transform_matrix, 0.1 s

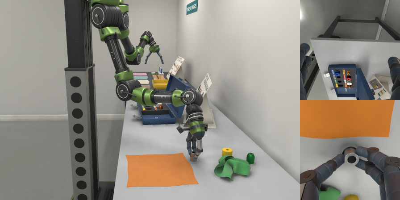R 496 -536 856, -2 8 -100, -26 96 9, 15, tips 0 -16 145, 12 18 147, -12 14 147. L 328 721 1112, 0 -20 -98, 100 0 0, 126, tips 0 75 145, 12 -74 147, -12 -74 147. Base. Camera 311 -1591 1351, -1 97 -24, 100 1 1
right matrix: -0.965 -0.260 -0.022 0.496 -0.261 0.962 0.083 -0.536 0.000 0.086 -0.996 0.856; gripper: 0.015; thumb: 0.000 -0.016 0.145; index: 0.012 0.018 0.147; middle: -0.012 0.014 0.147
left matrix: -0.001 1.000 0.001 0.328 0.979 0.001 -0.205 0.721 -0.205 0.001 -0.979 1.112; gripper: 0.126; thumb: 0.000 0.075 0.145; index: 0.012 -0.074 0.147; middle: -0.012 -0.074 0.147
base: 0.000 0.000 0.000

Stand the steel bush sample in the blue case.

right matrix: -0.965 -0.260 -0.022 0.496 -0.261 0.962 0.083 -0.536 0.000 0.086 -0.996 0.860; gripper: 0.000; thumb: 0.000 -0.006 0.142; index: 0.012 0.009 0.144; middle: -0.012 0.006 0.144
